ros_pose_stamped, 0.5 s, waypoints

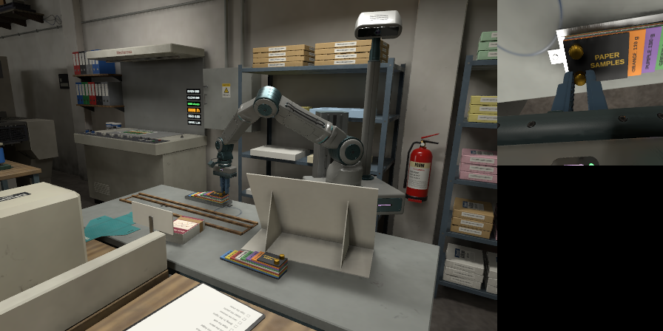R -157 -500 70, 0 0 -100, -64 -77 0, 14. Base. Camera 1346 -495 539, -97 7 -23, 7 100 1
pose: {position: {x: -0.1574, y: -0.4995, z: 0.0696}, orientation: {x: 0.940, y: -0.341, z: 0.000, w: 0.002}}
gripper: {position: 0.0144}
base: {forward: 0.0000, left: 0.0000, turn_left: 0.000}

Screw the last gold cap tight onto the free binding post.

pose: {position: {x: -0.1566, y: -0.5000, z: 0.0684}, orientation: {x: 0.622, y: -0.783, z: 0.003, w: -0.002}}
gripper: {position: 0.0000}
